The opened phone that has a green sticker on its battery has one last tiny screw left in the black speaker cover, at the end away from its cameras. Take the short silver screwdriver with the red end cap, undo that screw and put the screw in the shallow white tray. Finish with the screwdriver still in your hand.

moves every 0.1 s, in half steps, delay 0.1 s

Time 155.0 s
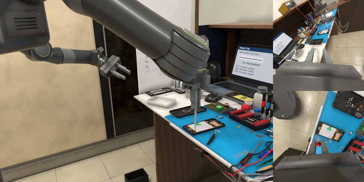C518 R551585440500600500566500575015e525524371 L487570514579537451439553441030e396530488

R493502499501398502500
R494502496501398502500
R494502496500400500500
R494502496500400500500
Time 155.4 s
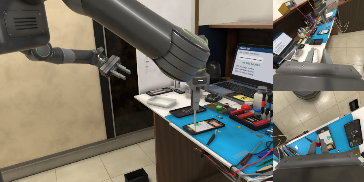C518 R550585440500600500486500599015e525525370 L487570514579537451439553441030e396530488

R496502495500398500500
R498502494500398500500
R498502494498398501500
R498502494498398501500
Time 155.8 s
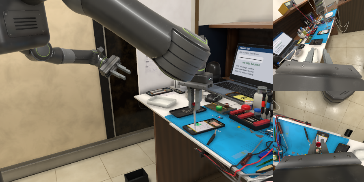C518 R549585439500600500421500562015e525524369 L487570514579537451439553441030e396530488

R498502494500398500500
R498502494500398500500
R499502496500398500500
R500502496500398500500
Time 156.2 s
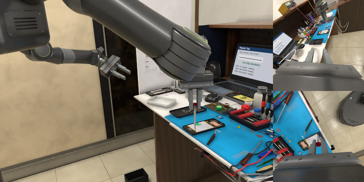C518 R549585438500600500401500490015e525524369 L487570514579537451439553441030e396530488

R500502496500398500500
R500502496498398501500
R501502497498398501500
R501502497500398500500
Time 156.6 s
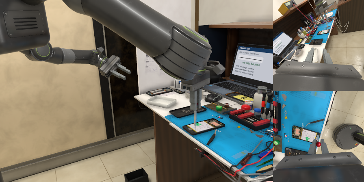C518 R550585438500600500435500424015e525523368 L487570514579537451439553441030e396530488

R501502497500398500500
R502502499498398501500
R500502500498398501500
R500502500501398502500
